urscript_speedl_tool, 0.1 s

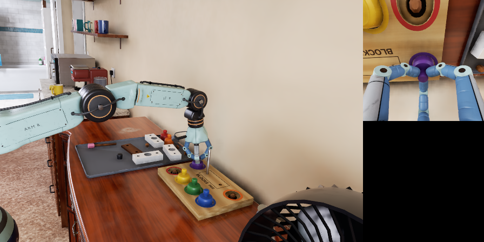R 95 469 990, 14 99 6, 9 -7 99, 14, tips 0 -16 132, 13 7 132, -12 7 132. Base. Camera 1480, 2 30 95, 100 -6 0

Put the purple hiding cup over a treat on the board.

speedl(in_tool([0.000, 0.000, 0.000, 0.00, 0.00, 0.00]), a=5)
rq_move(235)
set_thumb([0.000, -0.020, 0.010])
set_index([0.030, 0.020, 0.015])
set_middle([-0.030, 0.015, 0.020])
set_base([0.000, 0.000, 0.00])
